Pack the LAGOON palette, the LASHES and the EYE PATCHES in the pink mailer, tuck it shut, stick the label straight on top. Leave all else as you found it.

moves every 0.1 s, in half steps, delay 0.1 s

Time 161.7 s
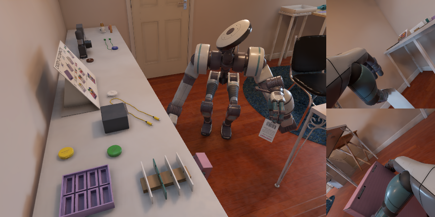C534 R559813523592525530531501405119t526476646i531645644m507644647e518762633 L640670474485577438518564575043t521474653i530410654m506410654e713740552

R469516494503498495500
R472514496505498496500
R479512497504498498500
R483510497503498499500
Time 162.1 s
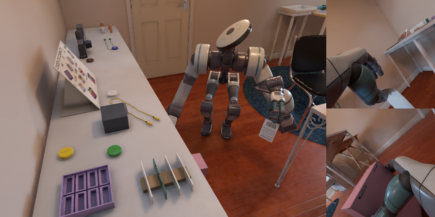C534 R553815522593519530531501405119t525476646i530645644m507644647e517761628 L640670474485577438518564575043t521474653i530410654m506410654e713740552

R489508499t500513504i500490504m498493501 Lt500499500
R496506500502498501500 Lt500499501
hold
hold
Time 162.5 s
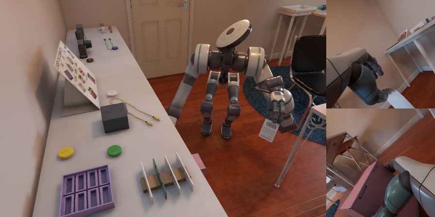C534 R551816521594518530530501405119t526476645i531644644m507643647e517761626 L640670474485577438518564575043t521474653i530410654m506410654e713740552

R499504502
hold
Rt497507503i500496502m499497501
Rt500499500i500500501m500499500 Lt500501499
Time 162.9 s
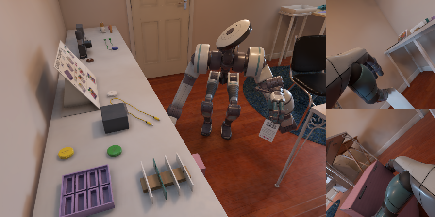C534 R551816521594518530531501405119t526476645i531644644m507643647e517760626 L640670474485577438518564575042t521473654i530410654m506410654e713740552

Rt499500500i500500499m500500499
Rt499500499i499500499m500501499
Rt500500499
R500502500t499499499i500501499m500501499
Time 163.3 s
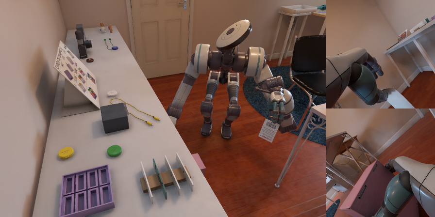C534 R551816521593518531531501405119t526474644i531646642m507645646e517760626 L640670474485577438518564575043t521474653i530410654m506410654e713740552

Rt501494497i500505496m500505496
Rt497489493i499510491m499507492
Rt497489492i499512490m499511490
Rt496489489m499510490
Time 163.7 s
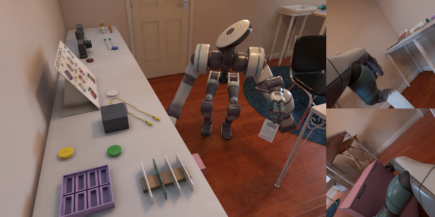C534 R551816521593519531531501405119t525464639i531653636m507651640e517760626 L640670473485577438518564575043t521474653i530410654m506410654e713740552

Rm500507493 Lt500500501
hold
Rt499498498
Rm500501500
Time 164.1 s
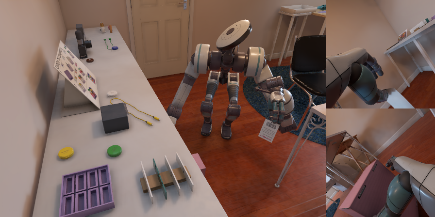C534 R551816521593519531531502405119t522456631i530659631m506660631e517760626 L640670473485577438518564575044t521474654i530410654m506410654e713740552

R489494496
R466484490
R451474486499498502500e470480481
R451470489496498502500e468478484 Lt500500499
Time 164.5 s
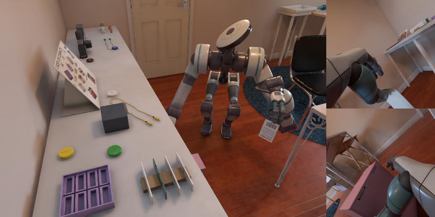C534 R546814520593519531531502405119t521456630i530659631m506661631e514758623 L640671473485577438518564575043t521474654i530410654m506410654e713740552

R464464495487494507500i499500499e472484496
R479462509480490512500
R488458516473488515500
R490456522470486517500
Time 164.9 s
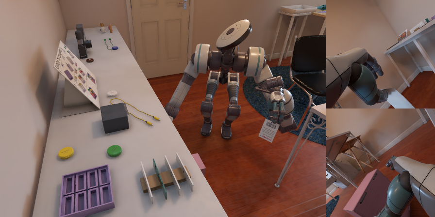C534 R539807520590528533536493407119t521456630i530659630m506661631e508756626 L640671473485577438518564575043t521474653i530410654m506410654e713740552

R493456521468486516500t500504503i500497504m500496504 Lt500499500
R493456521470486517500t500507507i500494507m500492507
R494458522471484516500t500510510i500491509m500490509
R494458522470484517500t500511509i500489509m500489509
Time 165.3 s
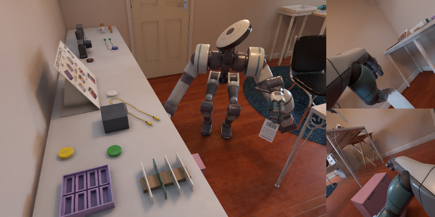C534 R537799524582547533547478415119t521461635i529655636m506655637e504754632 L640671473485577438518564575043t521474653i530410654m506410654e713740552

R499464522468486516500t501511508i500489509m500489509
R501468523471486516500t501509505i500489508m500489508
R502472524471484516500i500489507m500489507
R504476525471484516500t500503502i500489507m500489507 Lt500501500
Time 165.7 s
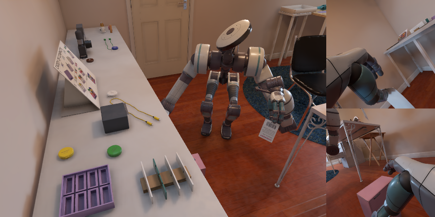C534 R536792529572564528559466427119t522474645i529641647m506641648e500753639 L640670474485577438518564575043t521473653i530410654m506410654e713740552

R509482526471486516500t499502501i500489506m499489505e486492533
R511486525468486516500t500504502i501493503m499495502 Lt500501501
R515490527470486517500t500506503i500494502m500495501
R515494527471486516500t500508505i500497501m500496500
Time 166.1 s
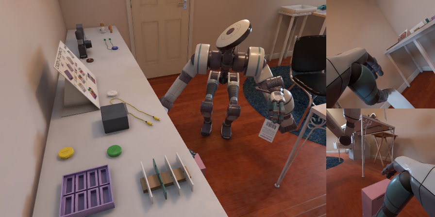C534 R538789534560577519571459442119t522479647i530629653m506630654e498752646 L640670474485577438518564575044t521475653i530410654m506410654e713740552

R516494528471484516500t500510505
R516496528470484517500t500503501i500497501m500498500
R516496528470486517500t500506501i500494502m500497501
R516496529468486516500t500501500i501500500m500500501
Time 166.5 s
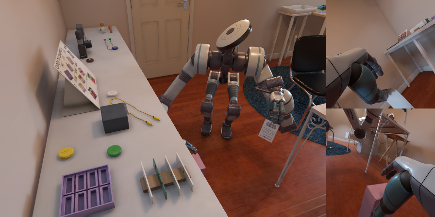C534 R540789539549587506581457460118t522487652i530626655m506626654e497751654 L640671473485577438518564575044t521475654i530410654m506410654e713740552

R516496529470486517500t500501501i500502499m500501500 Lt500499499
R516496528471486516500t500501501i500502499
R516496528471484516500i500504499
R516498529470484517500
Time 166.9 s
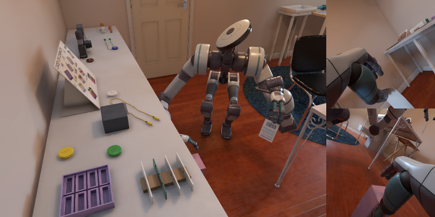C534 R543788545539592490589460478114t521489653i530621656m506626654e497750663 L640671473485577438518564575043t521474653i530410654m506410654e713740552

R516498529470486517500
R515500527468486516500
R515502522468486516500
R512506520470486517500
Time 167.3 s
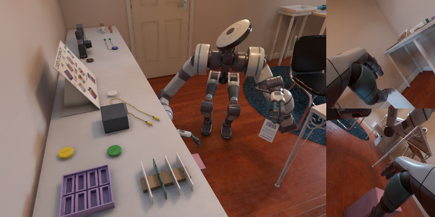C534 R546788550529591471595469496116t521490653i530626655m506626654e497749673 L640670473485577438518564575043t521474653i530410654m506410654e713740552

R511508518470486517500
R512510516470484517500
R512512511470484517500
R509514508470486517500 Lt500501500
